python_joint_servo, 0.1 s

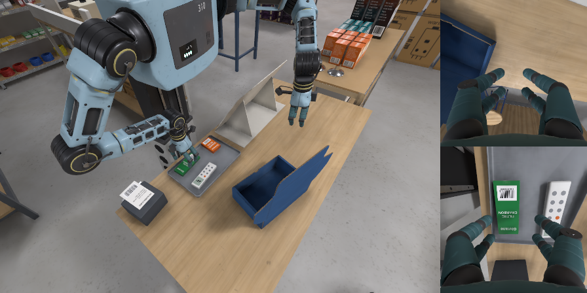R joints -21 41 -72 125 -9 -80 80, 61 -109 876, 0 0 -100, 100 -5 0, 66, tips 19 -41 131, 19 41 131, -19 41 131, -19 -41 131. L joints 83 50 -108 114 70 -68 -15, 424 177 1028, 10 0 -99, -10 99 -1, 28, tips 19 22 131, 19 -22 131, -19 -22 131, -19 22 131. Torso joints 901. Base. Camera 522 -482 1566, -39 54 -74, 84 53 -6
right.servo_j([-0.360, 0.724, -1.253, 2.175, -0.149, -1.394, 1.404])
right.gripper.move(0.066)
right.move_thumb(0.019, -0.041, 0.131)
right.move_index(0.019, 0.041, 0.131)
right.move_middle(-0.019, 0.041, 0.131)
right.move_ring(-0.019, -0.041, 0.131)
left.servo_j([1.449, 0.867, -1.892, 1.987, 1.213, -1.194, -0.253])
left.gripper.move(0.028)
left.move_thumb(0.019, 0.022, 0.131)
left.move_index(0.019, -0.022, 0.131)
left.move_middle(-0.019, -0.022, 0.131)
left.move_ring(-0.019, 0.022, 0.131)
torso.move(0.901)
base.move(0.000, 0.000, 0.000)

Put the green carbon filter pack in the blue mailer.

right.servo_j([-0.357, 0.724, -1.251, 2.149, -0.145, -1.369, 1.405])
left.move_thumb(0.019, 0.021, 0.130)
left.move_index(0.019, -0.021, 0.131)
left.move_middle(-0.019, -0.021, 0.131)
left.move_ring(-0.019, 0.022, 0.132)
